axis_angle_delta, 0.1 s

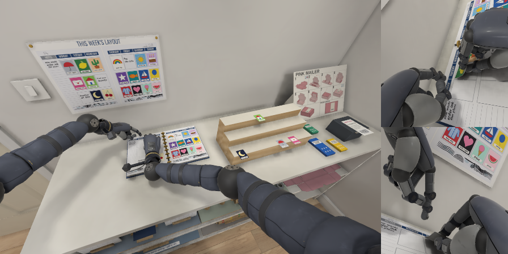R 684 124 35, 75 18 -64, 66 -8 75, 0, tips 16 42 124, 16 53 126, 7 45 63, -10 43 56, -22 42 51. L 683 215 49, 3 -2 -100, -74 68 -4, 0, tips 33 -78 94, 29 -110 122, 6 -41 64, -10 -37 59, -22 -38 54. Base. Head -9 42. Camera 133 -13 604, 73 -11 -67, -15 -99 0

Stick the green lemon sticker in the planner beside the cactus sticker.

right position: -0.1 0.0 -0.3; thumb: 0.3 1.1 -0.4; index: 0.2 -1.1 -0.4; middle: 0.0 0.0 0.0; ring: 0.0 0.0 0.0; little: 0.0 0.0 0.0
left position: 0.0 0.0 0.0; thumb: 0.0 0.0 0.0; index: 0.0 0.0 0.0; middle: 0.0 0.0 0.0; ring: 0.0 0.0 0.0; little: 0.0 0.0 0.1
base: 0.0 0.0 0.0
